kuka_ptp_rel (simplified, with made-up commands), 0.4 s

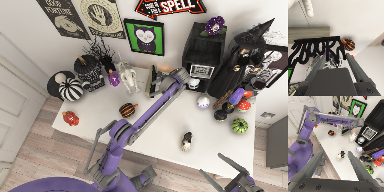R joints 10 6 50 49 98 71, 363 -59 471, -12 76 -64, 99 14 -2, 80. L joints 18 28 88 -33 106 -57, 391 456 192, -56 42 -71, -60 -80 -1, 67. Torso joints 202. Camera 190 -41 1213, 12 42 -90, 87 -49 -11

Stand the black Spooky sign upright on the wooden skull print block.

L: PTP_REL {A1 3.61, A2 6.40, A3 -0.31, A4 -4.15, A5 -2.94, A6 -6.76}
L: GRIP(57.5)
